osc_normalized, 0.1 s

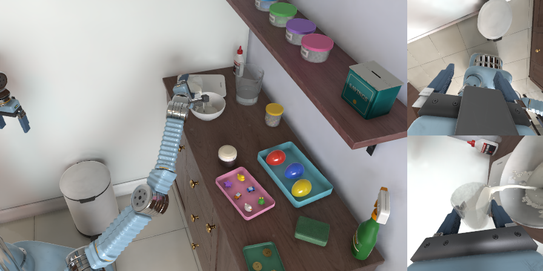R 710 -423 933, 98 7 -18, -14 -37 -92, 67. L 424 202 839, 0 0 -100, 0 -100 0, 94. Camera -472 -723 1804, 71 14 -69, 20 -98 1

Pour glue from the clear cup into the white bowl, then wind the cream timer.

[-0.002, 0.005, 0.008, -0.101, 0.042, -0.002, -0.24, 0.000, 0.000, 0.000, 0.000, 0.000, 0.000, -1.00]
